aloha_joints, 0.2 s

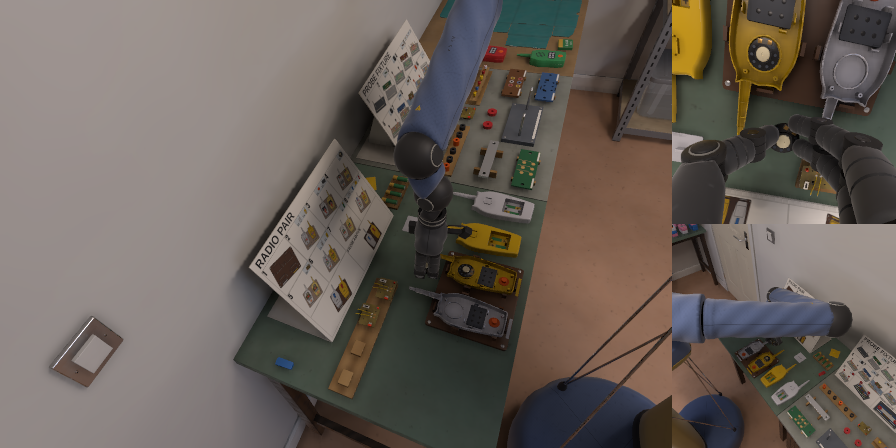R joints 78 42 -113 114 -66 -21 73, 584 -207 76, 1 -1 -100, 6 100 -1, 12, tips 0 -17 176, 15 14 176, -15 21 179. Torso joints 895. Base. Camera 541 371 979, 26 -57 -78, -96 -24 -15
[1.358, 0.725, -1.964, 1.987, -1.144, -0.371, 1.276, 0.08, 0.000, -0.017, 0.176, 0.015, 0.014, 0.176, -0.015, 0.021, 0.179, 0.895, 0.000, 0.000, 0.000]

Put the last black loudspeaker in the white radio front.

[1.354, 0.660, -1.995, 2.054, -1.142, -0.416, 1.176, 0.00, 0.000, -0.012, 0.174, 0.015, 0.013, 0.176, -0.015, 0.014, 0.176, 0.897, 0.000, 0.000, 0.000]
